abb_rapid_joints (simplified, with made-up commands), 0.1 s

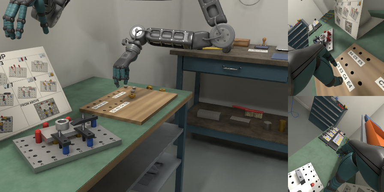R joints 47 7 -38 89 12 -93 37, 634 -48 371, 0 0 -100, 100 0 0, 96, tips 15 -12 123, 21 106 124, 4 106 125, -13 107 122. L joints 3 34 -82 127 -27 -81 73, 199 18 113, 0 0 -100, -97 23 0, 21, tips 15 -22 124, 15 -72 126, 6 -43 74, -10 -40 66. Torso joints 553. Base. Camera 1303 565 471, -88 -35 -32, -38 93 1
T_ROB_R: MoveAbsJ [47.3,7.2,-37.6,89.0,12.0,-92.8,37.1], v10, fine, tool0;
T_ROB_R: g_MoveTo 96.0;
T_ROB_R: Set_thumb [14.9,-12.0,123.1];
T_ROB_R: Set_index [21.1,105.7,124.2];
T_ROB_R: Set_middle [4.0,106.3,125.3];
T_ROB_R: Set_ring [-12.5,106.7,121.6];
T_ROB_L: MoveAbsJ [3.4,34.4,-82.4,126.5,-27.3,-80.8,72.8], v10, fine, tool0;
T_ROB_L: g_MoveTo 21.2;
T_ROB_L: Set_thumb [14.7,-21.7,124.1];
T_ROB_L: Set_index [14.8,-72.2,125.6];
T_ROB_L: Set_middle [6.0,-43.5,73.9];
T_ROB_L: Set_ring [-9.8,-40.2,66.3];
Set_torso [553.4];
Set_base [0.0,0.0,0.0];

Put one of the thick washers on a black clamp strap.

T_ROB_R: MoveAbsJ [47.3,7.2,-37.6,89.0,12.0,-92.9,37.1], v10, fine, tool0;
T_ROB_L: MoveAbsJ [-2.2,32.5,-87.5,126.2,-36.8,-85.1,77.2], v400, fine, tool0;
T_ROB_L: g_MoveTo 20.6;
T_ROB_L: Set_thumb [14.6,-21.6,124.1];
T_ROB_L: Set_index [14.5,-71.8,125.5];
T_ROB_L: Set_middle [5.7,-43.9,74.1];
T_ROB_L: Set_ring [-9.9,-40.2,66.0];
Set_torso [552.4];
